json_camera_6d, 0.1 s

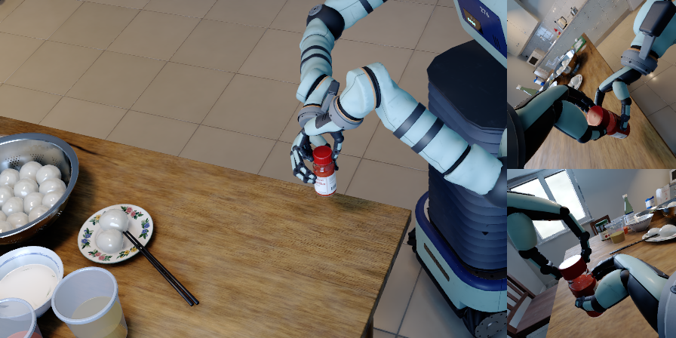R 136 4 1509, 49 78 -39, -87 42 -25, 36, tips 12 14 105, 17 62 105, 3 63 105. L 133 -29 1471, 14 71 69, 97 5 -24, 31, tips 13 -18 104, 18 -62 105, 4 -60 105. Camera 1188, -14 -70 -70
{"right": {"position": [0.136, 0.004, 1.509], "rotation": [0.033, -0.467, -0.883, -0.871, 0.420, -0.254], "gripper": 0.036, "thumb": [0.012, 0.014, 0.105], "index": [0.017, 0.062, 0.105], "middle": [0.003, 0.063, 0.105]}, "left": {"position": [0.133, -0.029, 1.471], "rotation": [0.203, -0.701, 0.684, 0.970, 0.047, -0.239], "gripper": 0.031, "thumb": [0.013, -0.018, 0.104], "index": [0.018, -0.062, 0.105], "middle": [0.004, -0.060, 0.105]}}

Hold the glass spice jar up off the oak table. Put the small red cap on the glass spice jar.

{"right": {"position": [0.136, 0.004, 1.509], "rotation": [0.033, -0.469, -0.883, -0.870, 0.421, -0.255], "gripper": 0.021, "thumb": [0.016, 0.046, 0.095], "index": [0.017, 0.042, 0.099], "middle": [0.004, 0.053, 0.102]}, "left": {"position": [0.132, -0.028, 1.473], "rotation": [0.611, -0.605, 0.511, 0.780, 0.350, -0.519], "gripper": 0.016, "thumb": [0.015, -0.047, 0.094], "index": [0.017, -0.041, 0.099], "middle": [0.004, -0.050, 0.102]}}
